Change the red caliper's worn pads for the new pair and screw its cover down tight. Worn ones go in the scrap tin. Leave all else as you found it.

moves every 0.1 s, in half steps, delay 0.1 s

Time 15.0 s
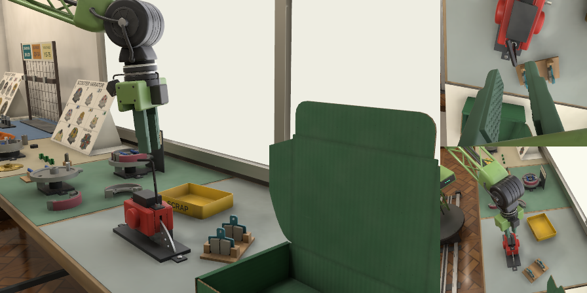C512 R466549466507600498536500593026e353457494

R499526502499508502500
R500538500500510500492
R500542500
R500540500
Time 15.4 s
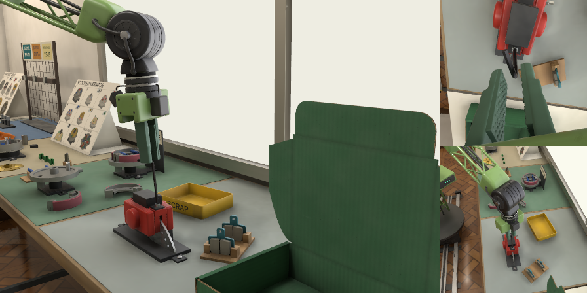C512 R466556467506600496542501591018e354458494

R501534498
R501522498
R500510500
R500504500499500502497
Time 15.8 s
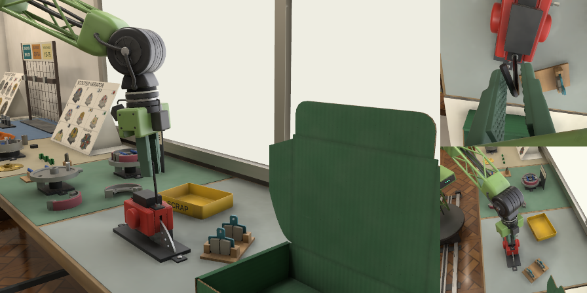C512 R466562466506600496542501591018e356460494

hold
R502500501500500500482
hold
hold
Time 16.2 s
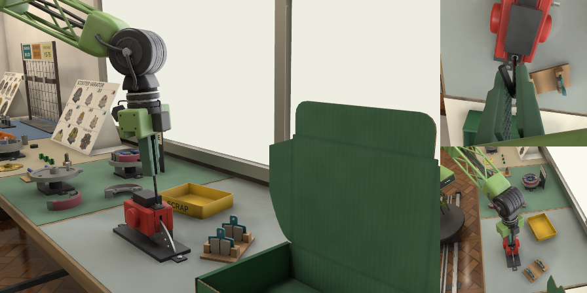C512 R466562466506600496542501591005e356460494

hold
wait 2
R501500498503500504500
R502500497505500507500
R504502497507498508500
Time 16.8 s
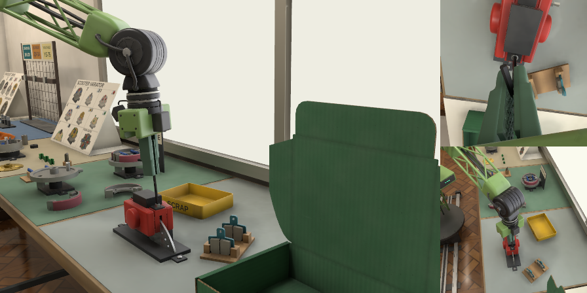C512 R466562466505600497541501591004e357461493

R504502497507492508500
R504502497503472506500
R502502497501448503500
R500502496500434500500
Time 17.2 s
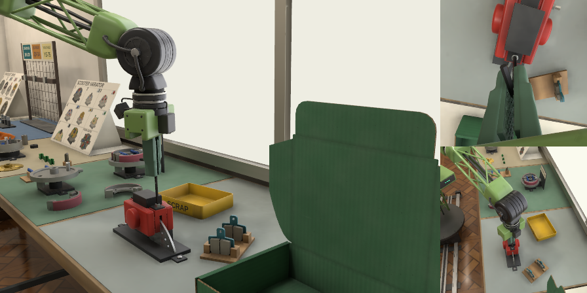C512 R467562466499600501533499594004e360465491

R500502496500428500500
R502502497500424500500
R502502497498420499500
R502502497498422499500
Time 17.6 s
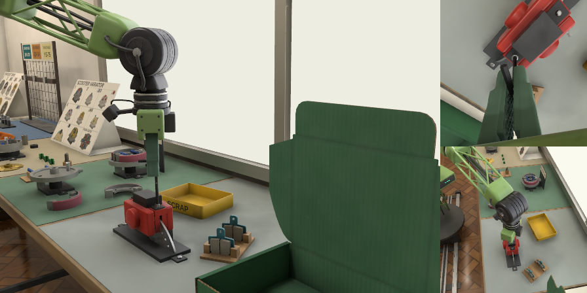C512 R467562465498600501481499598004e360466491

R503502499500424500500
R503502499500422500500
R504502497500420500500
R503502499500424500500
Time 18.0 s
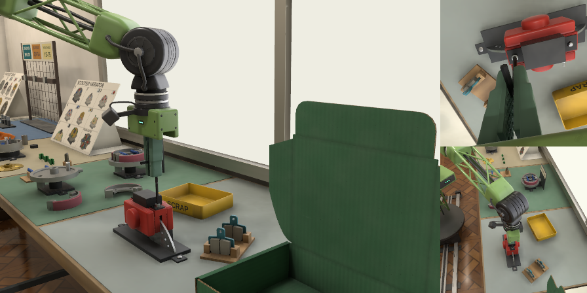C512 R467562464498600499430499571004e361466491

R503502499500426500500
R503502499500424500500
R503502499500420500500
R503502499500422500500
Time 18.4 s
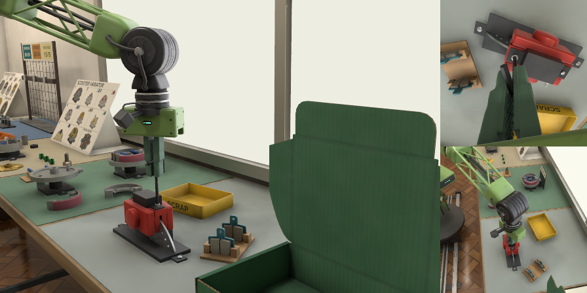C512 R468562464499600498402499522004e361466491

R502502501500426500500
R503502502500424500500
R503502502500420500500
R502502501500422500500
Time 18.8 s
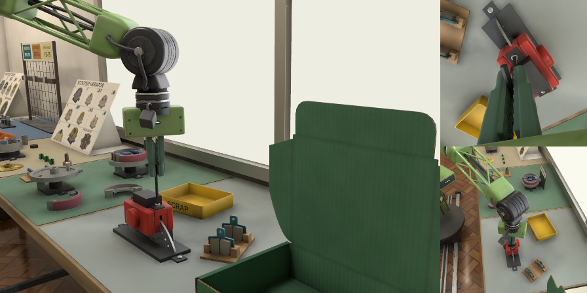C512 R468562464500600498406500465004e360466491

R502502501500428500500
R501502503499442502500
R501502503499460502500
R500498500500486500500
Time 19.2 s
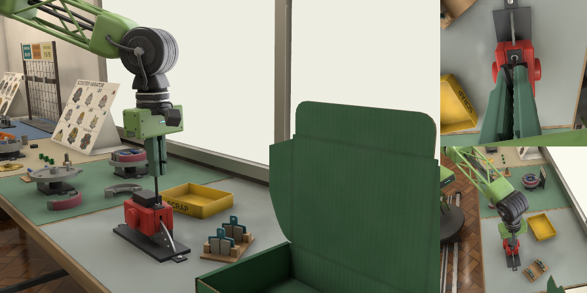C512 R469562465501600498437499423004e360466492

R498494499500508500500
R498490499
R500488500500504500500
hold
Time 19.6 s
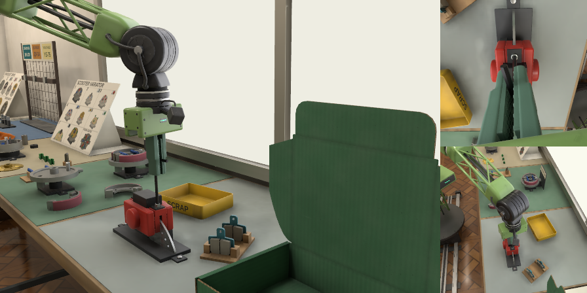C512 R469561465501600498439499421004e360465492

R500498500
hold
hold
R500502500500520500500
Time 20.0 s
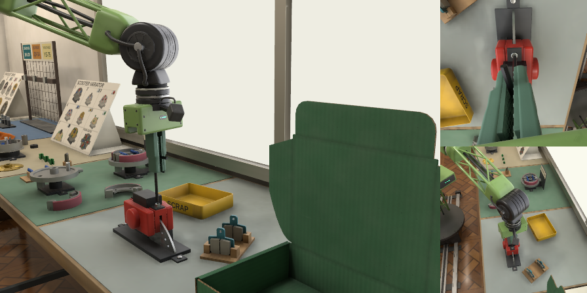C512 R469560465501600498439499421004e360465492

R498502499500540500500
R498500499500560500500
R497498496500574500500
R497500498500580500500
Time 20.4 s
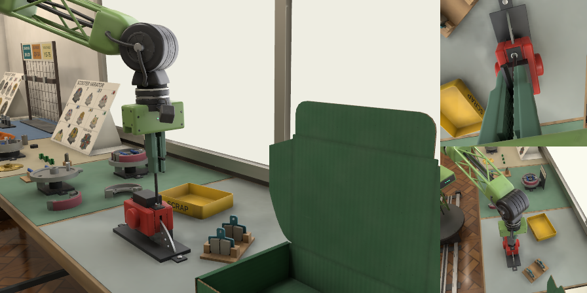C512 R469560465501600498420500441004e360465492

R497500498500580500500
R497500501500580500500
R497500501502582501500
R497500501502582501500
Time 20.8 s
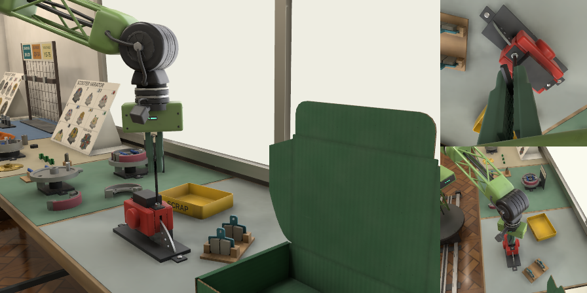C512 R468560464500600498400500496004e360465492

R497500498500580500500
R497500501500580500500
R496500503500582500500
R498500503499582502500
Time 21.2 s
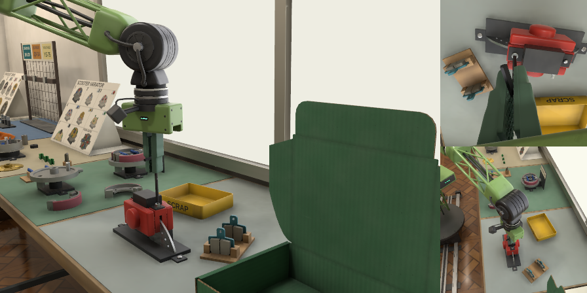C512 R467560464499600499416499554004e360466491

R498498503500582500500
R498500503500582500500
R496500503500580500500
R501502503500580500500
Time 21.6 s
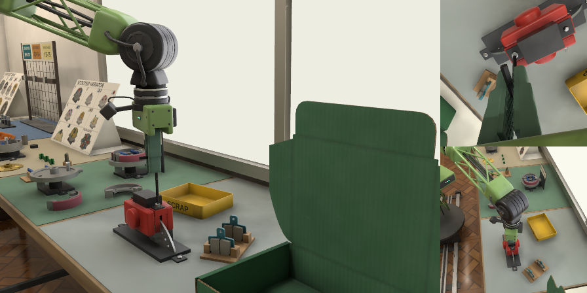C512 R467560465498600500463499593004e360465491

R501500503500582500500
R501500503500582500500
R500500504500582500500
R501500503500582500500
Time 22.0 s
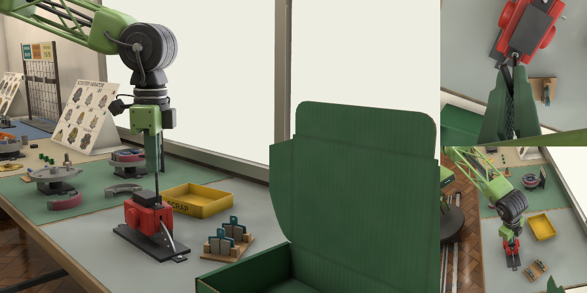C512 R467560465498600501523500597004e360465491

R501500503500580500500
R503500504501580498500
R503500504500582500500
R502498501500582500500
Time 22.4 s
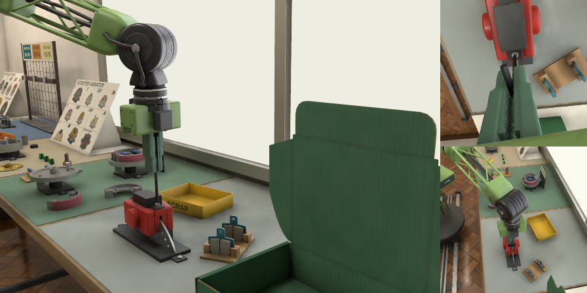C512 R467560466500600502575499567004e359465491

R504500500500580500500
R504500500500580500500
R503500502500582500500
R502500501500582500500
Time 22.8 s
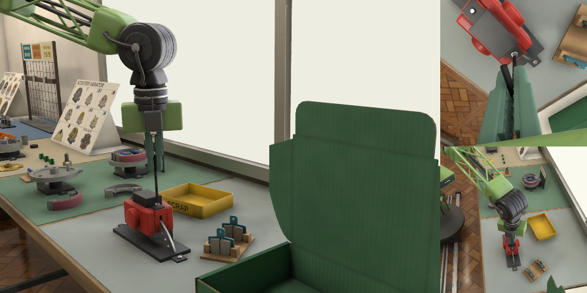C512 R468560466500600502599499512004e359465492

R503498499500582500500
R504502497500582500500
R504500497500582500500
R503500499500580500500
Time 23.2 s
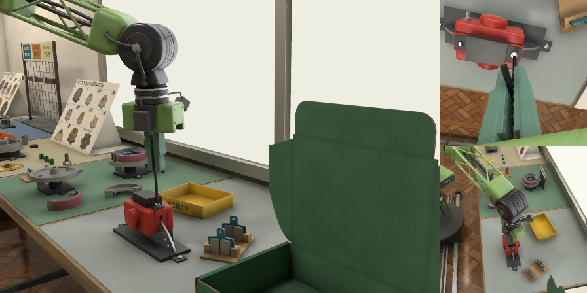C512 R468560466501600501588500452004e360465492

R503500499500578500500
R501500498500566500500
R501498498498550499500
R501500498500528500500
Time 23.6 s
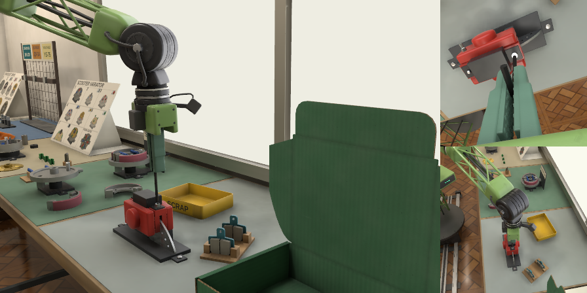C512 R469560466502600501549500413004e360465492

hold
hold
hold
R500502500
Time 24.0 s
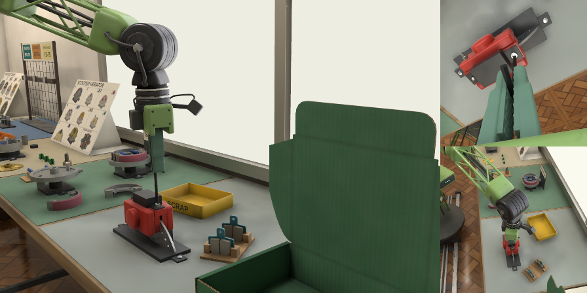C512 R469560466502600500537500407004e360465492

R500506500499500502500
R502508501
R502510501500498500500
R499508502500490500500
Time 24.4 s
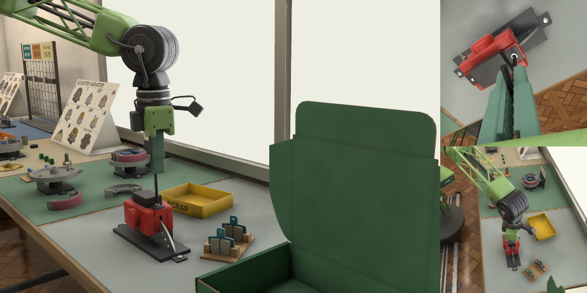C512 R469561466501600500537499407004e360466492

R499506502500478500500
R499502502500454500500
R499502502500432500500
R496502503500422500500
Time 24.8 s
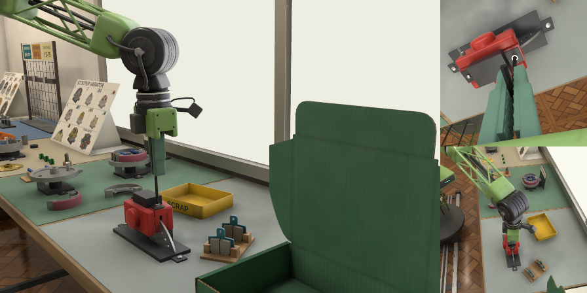C512 R469562466501600500554499416004e360466492

R496502503500420500500
R496502503500418500500
R497502501499418502500
R496502500499422502500
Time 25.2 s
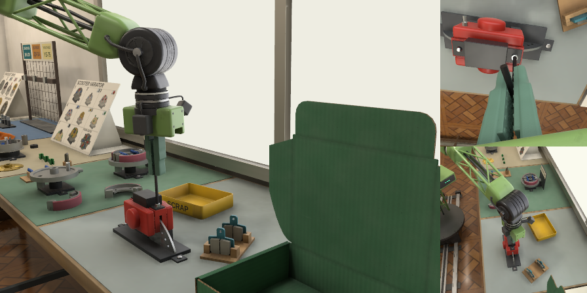C512 R468562467501600501592499460004e360465492

R496502500500424500500
R496502500500424500500
R497502498499422502500
R497502498499418502500
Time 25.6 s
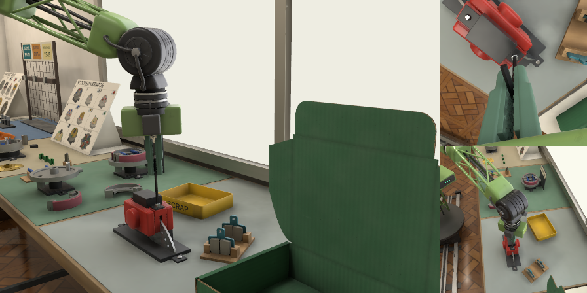C512 R467562467501600501598499517004e360465492

R497502498500418500500
R497502496500418500500
R497502496500418500500
R497502496500420500500
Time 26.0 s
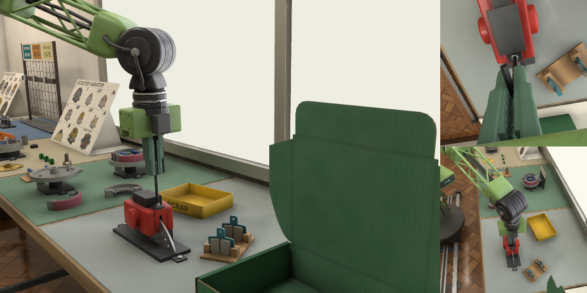C512 R467562467500600501576499565004e359465492

R499502497500420500500
R499502497499422502500
R500502496499424502500
R500502496500424500500
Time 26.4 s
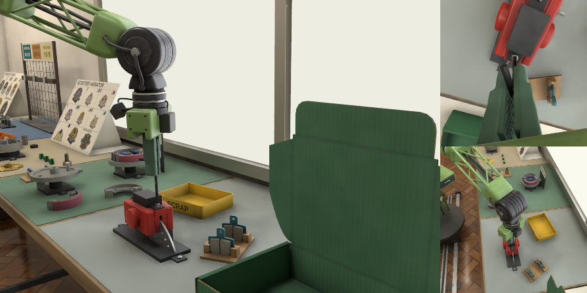C512 R466562466499600501518500598004e360465491

R500502496500422500500
R502502497500420500500
R502502497500418500500
R502502497500418500500
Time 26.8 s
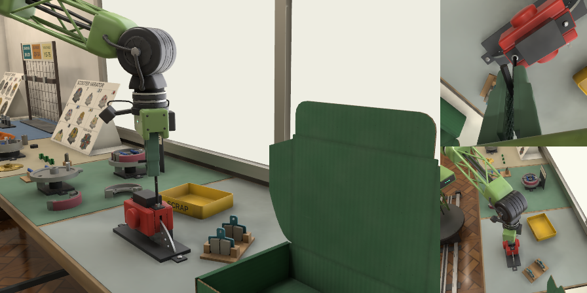C512 R467562465499600500461499592004e360465491

R504502497500418500500
R504502497500418500500
R503502499500420500500
R503502499498422499500
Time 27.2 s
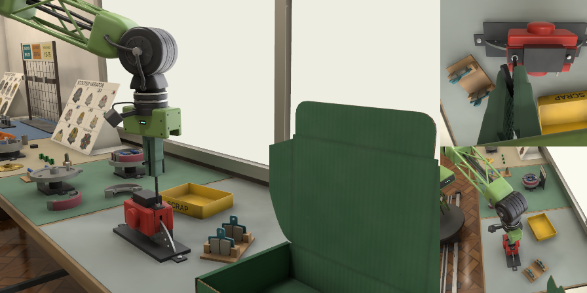C512 R467562464499600500419499559004e360466491

R504502500498424499500
R504502500500424500500
R504502500500422500500
R503502502500418500500
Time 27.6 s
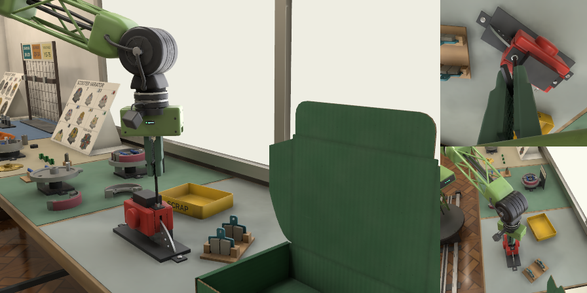C512 R468562464500600499400500497004e360466491

R503502502500418500500
R503502502499418502500
R503502502500422500500
R503502504500436500500
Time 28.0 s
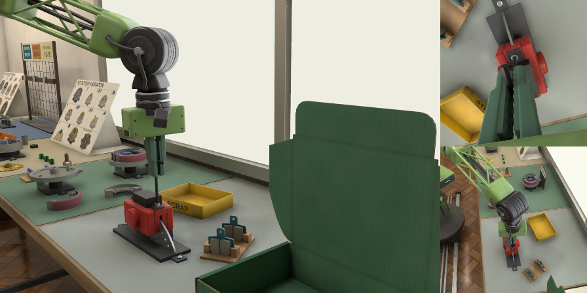C512 R469562464500600499420500440004e361466491

R501502503500456500500
R500498500500486500500
R498494499500508500500
R500490500500512500500
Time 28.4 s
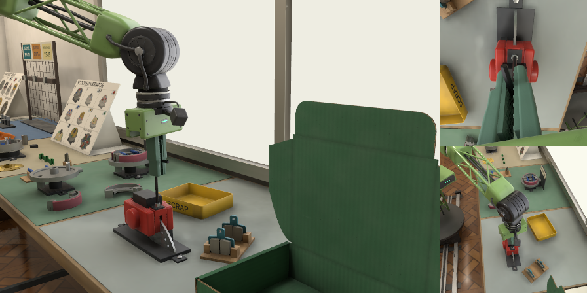C512 R469562465501600499443500418004e361466491

R500488500
hold
hold
hold
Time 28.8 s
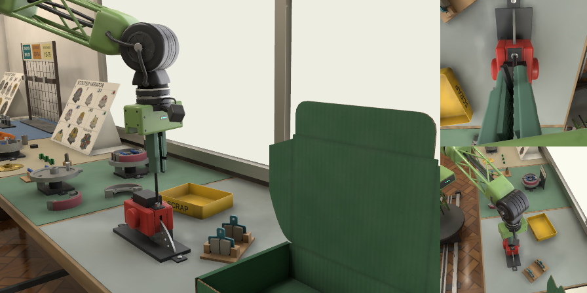C512 R469560465501600499439500421004e360466491

hold
R500498500
R499496502
R499494502
hold
R500498500
hold
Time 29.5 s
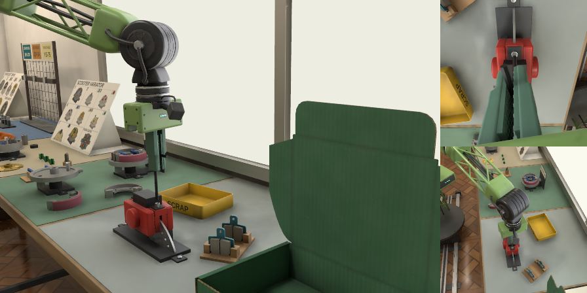C512 R469559465501600499439500421004e360465492

R500498500
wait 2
R500500500500518500500
R498500499500540500500
R498500499500560500500
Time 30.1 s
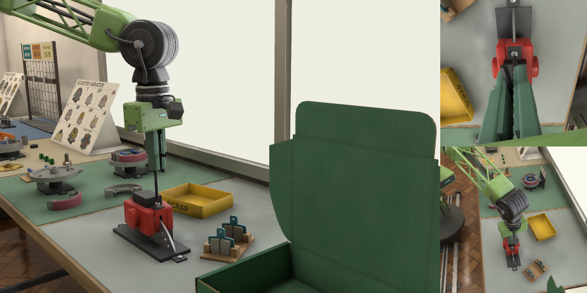C512 R469559465501600499435500424004e360465492

R497500496500574500500
R497500496500580500500
R497500498500580500500
R496500500500580500500
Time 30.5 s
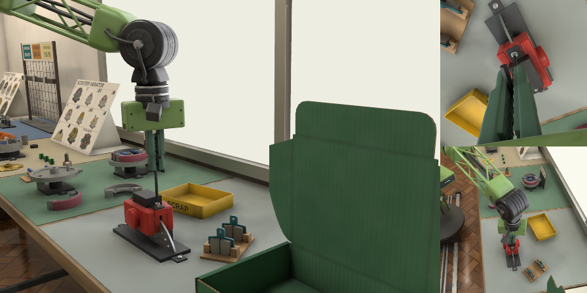C512 R468559464500600499406500466004e360465491

R496500500500582500500
R497500501500582500500
R497500501502582501500
R496500503502580501500
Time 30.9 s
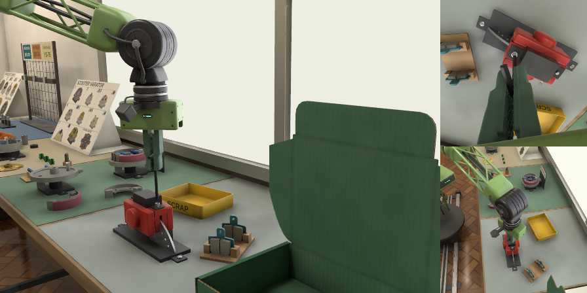C512 R468559464500600499403500526004e359465491

R496500503500580500500
R496500503500582500500
R498500503500582500500
R499500502500582500500
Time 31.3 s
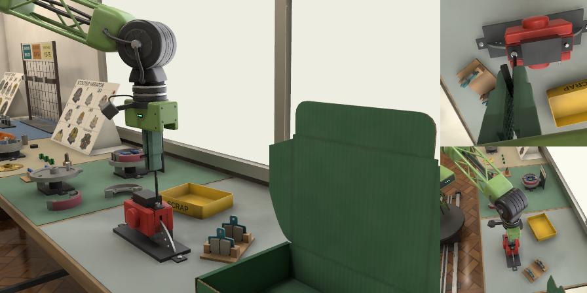C512 R467559465499600500436500577004e359464491

R500500504500582500500
R498500503500580500500
R500500504500580500500
R501500503500582500500
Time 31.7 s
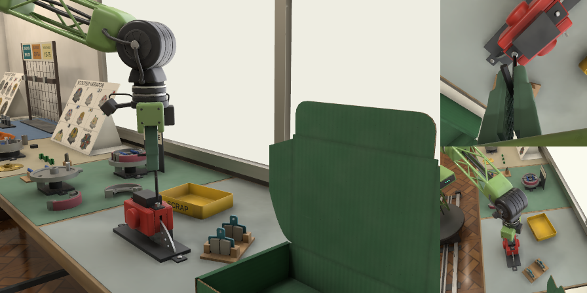C512 R466559465499600500492500600004e359464492

R501500503500582500500
R501500503500582500500
R503500504500582500500
R503500504500580500500
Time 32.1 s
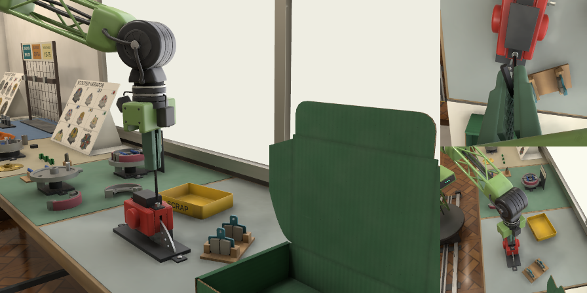C512 R467559466499600500544500590004e359464492

R503500504500580500500
R503498502500582500500
R503500502500582500500
R502500501500582500500
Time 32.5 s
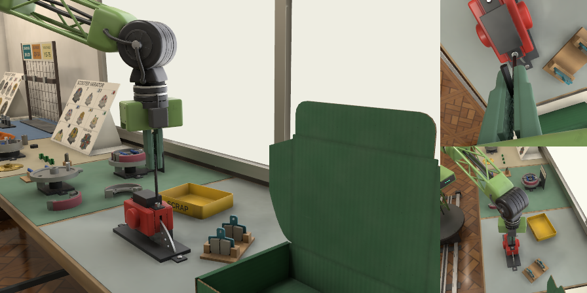C512 R467559467500600501591500542004e359464492

R503500499500582500500
R505500498500580500500
R504500500500580500500
R503500499500582500500
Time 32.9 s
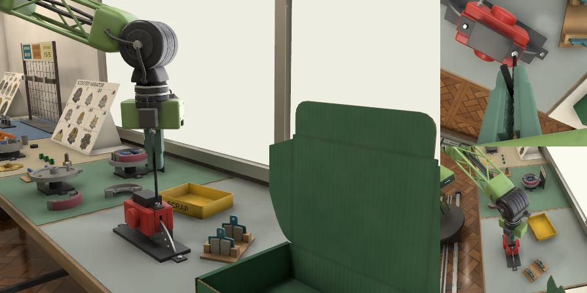C512 R468559467500600501598500482004e360465492

R503500499500582500500
R504502497500582500500
R502500497498578499500
R502500497498566499500
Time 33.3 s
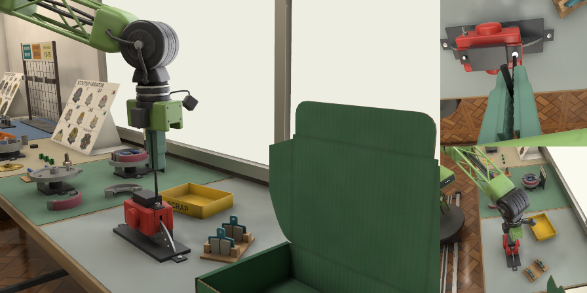C512 R469559467501600501570500428004e360465492

R501498498500550500500
R500500500500526500500
R500500500500508500500
hold
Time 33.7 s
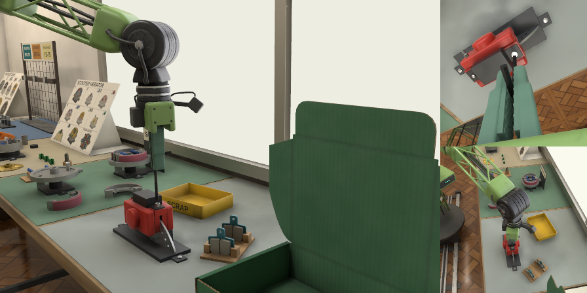C512 R469559466501600500539500408004e360465492

hold
R500502500
R502504501
R502508501
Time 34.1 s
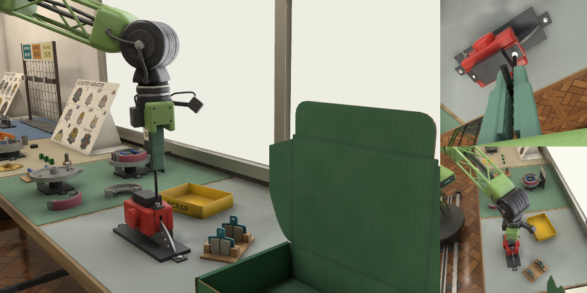C512 R469559466501600500539500408004e360465492

R500510500501500503500
R500508500501492503500
R500506500500478500500
R499500502500454500500
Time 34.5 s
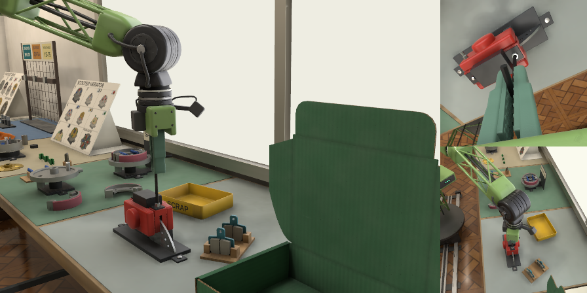C512 R469561466500600500541500409004e361467492

R498500503500432500500
R496500503500422500500
R496500503501420498500
R496500503500422500500
